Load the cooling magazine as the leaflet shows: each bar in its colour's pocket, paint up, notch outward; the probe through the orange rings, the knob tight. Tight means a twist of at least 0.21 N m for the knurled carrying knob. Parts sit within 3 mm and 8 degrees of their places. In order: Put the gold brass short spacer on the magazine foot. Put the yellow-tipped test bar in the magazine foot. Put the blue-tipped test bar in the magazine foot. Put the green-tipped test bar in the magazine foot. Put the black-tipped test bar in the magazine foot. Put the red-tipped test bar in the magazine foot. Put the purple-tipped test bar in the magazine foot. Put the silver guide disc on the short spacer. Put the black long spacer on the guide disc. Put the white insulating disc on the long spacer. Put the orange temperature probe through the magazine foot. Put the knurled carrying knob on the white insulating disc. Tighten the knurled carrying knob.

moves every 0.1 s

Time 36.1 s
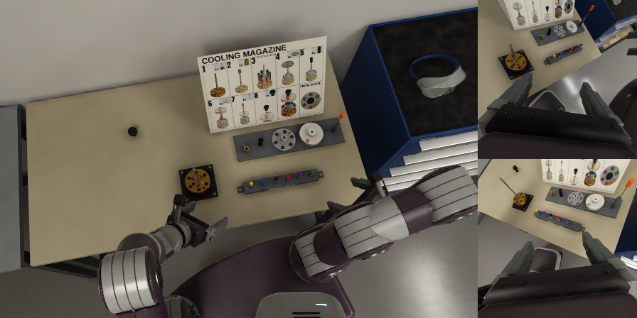C571 R577789324448574543571510569094e595679294 L483780308546573550585479453094e460673258

R499499500 L499500500
B500499497
B500498489
B499496478
B499494467
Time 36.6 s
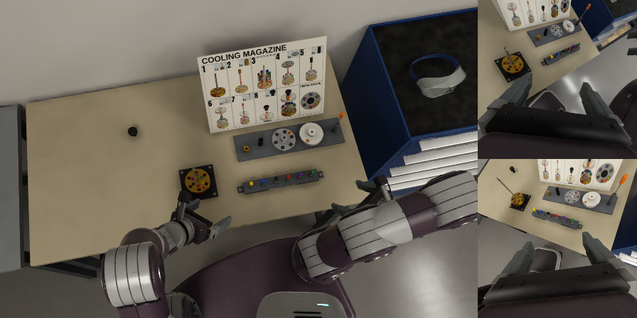C571 R581789322450574546575510566094e597679292 L487780310548573548583479449094e462673260

B499492457
B499491448
B498490440
B497488433
L499499499 B497487428
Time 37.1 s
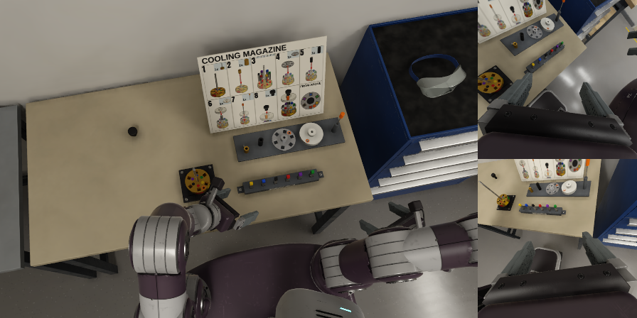C571 R602789306461574555587510548094e611679275 L508780316558573536570479432094e471673271

B498486424
B497486421
B497486420
B497486421
B498486423
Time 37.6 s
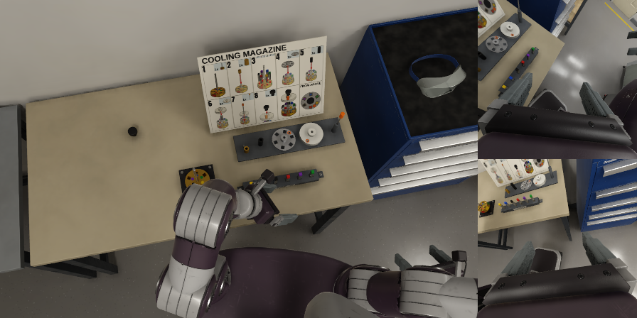C571 R624789279479574564597510521094e623679247 L537780315566573518547479414094e488673283

B498487427
B498488433
B498489441
B498491449
B498493457
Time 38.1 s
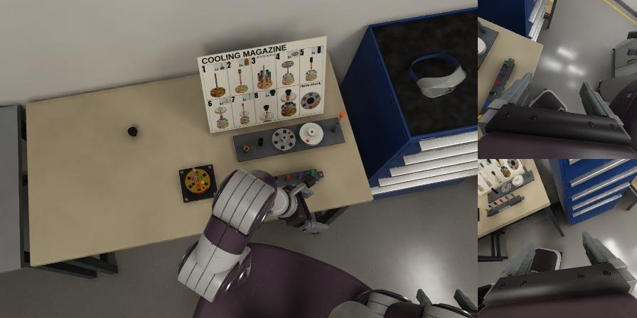C571 R635789254494574568600510498094e626679222 L558780309568573503527479406094e505673290

B499494467
B500496479
B500498490
hold
hold
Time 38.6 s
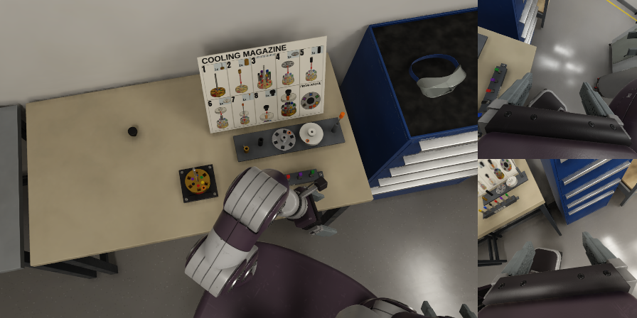C571 R637789248498574568599510493094e626679214 L563780307568573499521479405094e510673291

hold
hold
hold
L496504505497497503500
Re499500500 L490510512493493508491e509497517
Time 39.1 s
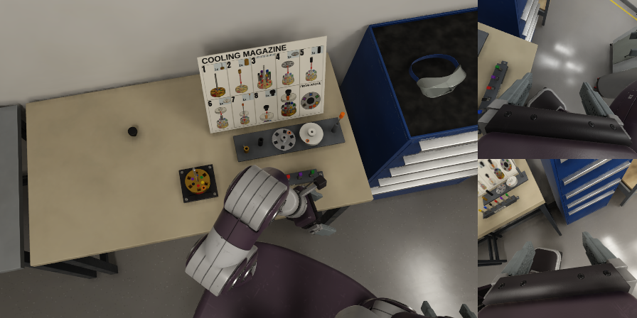C571 R637789248498574568599510493094e626679214 L562781309566575499525477406094e510673291

L481519523489486514500
L473528533487479520488
L469533539488476523500
L467534541491475524492
L466534543495474523500
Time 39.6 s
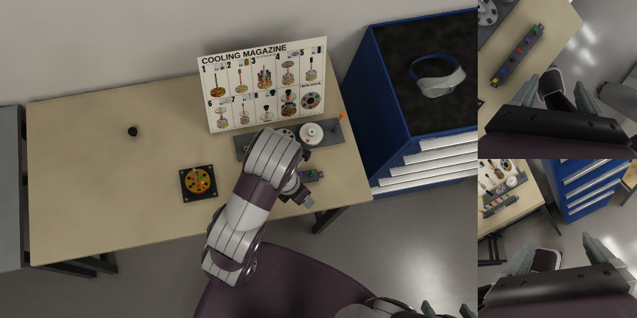C571 R637789248498574568599510493094e626679215 L547798327534594501568476430069e518675310

L466533543499474522493
L466533544504474520500
L467531544509474518492
L469528540512476514500
Re501500500 L471525537514477511492e492539486
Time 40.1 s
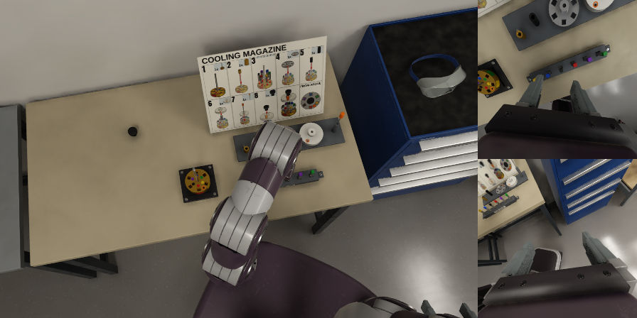C571 R637789248498574568599510493094e626679215 L530816350500598519595506469046e520691320

L472525538516477508500
L473526541519477505500
L472527543522476502493
Re502500500 L472526542524476499500e489551491
Re502500499 L475522536523480496496e493541502
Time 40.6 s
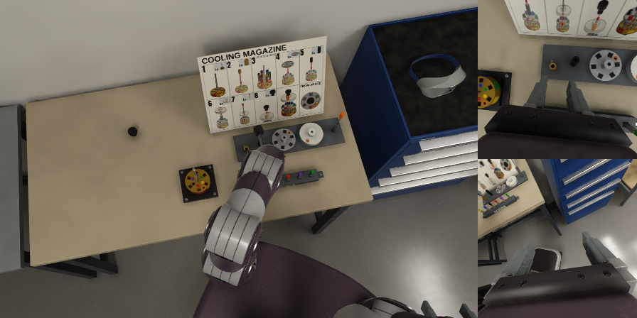C571 R637789248498574568599510493094e627679214 L515830372481586547598512516035e515716315

Re502500499 L481518530520484494500e495533506
Re502500499 L486513522515488495500e496525506
Re502500499 L490508515511492496500e498518504
L494504508507496498500
L497501503
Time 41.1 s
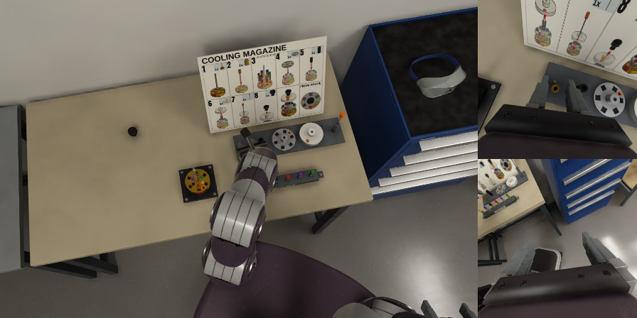C571 R637789248498574568599510493094e627679214 L510836381478577560594501533035e513728318

L499500500
hold
hold
hold
L499508500500499499494
L499517501500499499490e502513510
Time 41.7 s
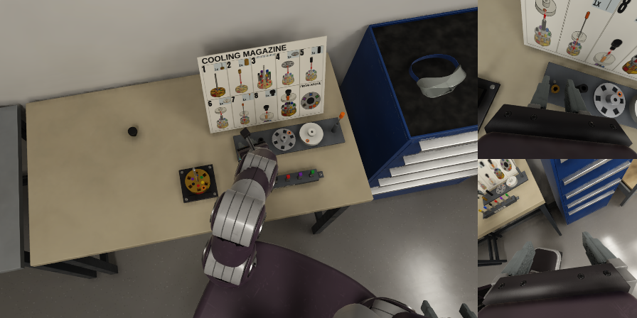C571 R637789248498574568599510493094e627679214 L510837381478576561594500534029e513730318

L499518500e503513511
Re499500501 L499514500e502511506
L499507499e501507503
hold
hold
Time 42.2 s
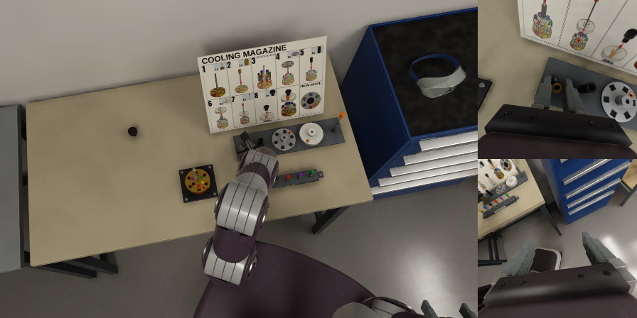C571 R637789248498574568599510493094e627679214 L509843381478577561594500534025e514734322

hold
L499500500
L499500501500500500483
Le502499504
L500500500
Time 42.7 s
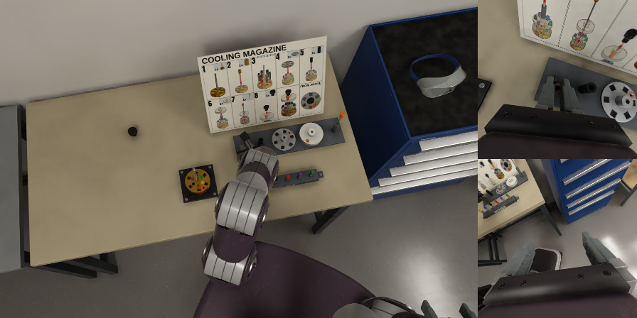C571 R637789248498574568599510493094e627679214 L509843381478577561594500534017e514734323

hold
hold
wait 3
Re499500500 L499492499e501491503
Re498500500 L498483499e501482504
Re498500501 L496479497499499500500e500478502
